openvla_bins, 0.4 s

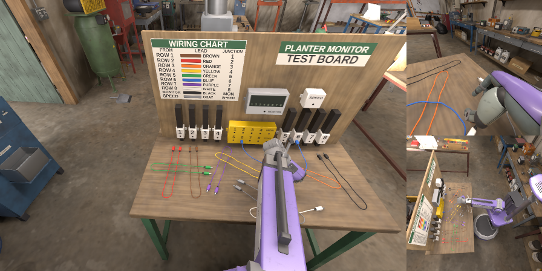R 451 189 883, 40 40 82, 56 61 -57, 14, tips 15 25 122, 15 71 123, 7 36 87, -8 31 78, -18 32 70. Base. Camera 1692, 0 -74 -67

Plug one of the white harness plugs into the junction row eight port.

158 189 84 123 182 172 37 128 128 128 128 128 128 128 128 128 128 128 128 128 128 128 128 128 128
